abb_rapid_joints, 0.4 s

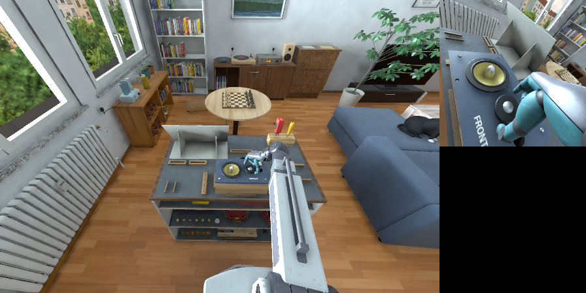R joints 10 86 49 34 -68 -52, 629 13 160, -10 11 -99, 79 61 -1, 46, tips 15 2 122, 15 91 122, 7 35 84, -9 30 74, -18 32 66. Torso joints 694. Base. Camera 36 173 879, 73 2 -69, 2 -100 0
MoveAbsJ [9.8,85.9,48.8,33.9,-68.2,-52.5], vmax, fine, tool0;
g_MoveTo 45.7;
Set_thumb [14.8,2.1,121.6];
Set_index [15.3,90.9,121.9];
Set_middle [6.5,34.7,83.7];
Set_ring [-8.6,29.7,74.2];
Set_little [-17.6,31.7,65.7];
Set_torso [694.0];
Set_base [0.0,0.0,0.0];

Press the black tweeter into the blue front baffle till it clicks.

MoveAbsJ [9.1,88.3,55.1,30.1,-72.2,-49.3], vmax, fine, tool0;
g_MoveTo 46.7;
Set_thumb [14.7,2.3,121.5];
Set_index [15.1,91.3,122.2];
Set_middle [5.8,35.7,85.6];
Set_ring [-8.6,30.7,77.2];
Set_little [-18.2,32.2,70.2];
Set_base [-0.1,0.0,0.0];
